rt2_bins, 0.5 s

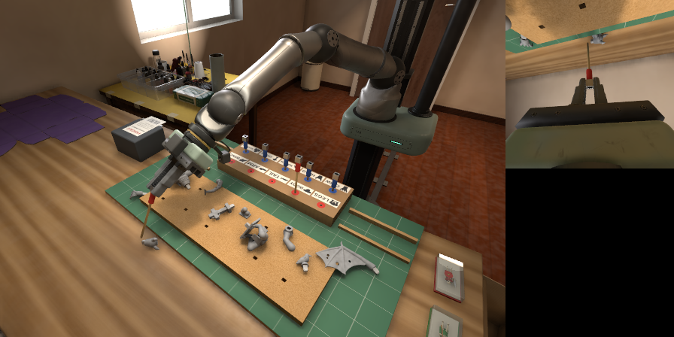R 893 -257 123, 80 -24 -55, 29 96 0, 13. Base. Camera 1122 138 491, -66 -44 -61, -56 83 0

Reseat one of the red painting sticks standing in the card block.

0 131 143 123 128 128 128 254 128 128 128
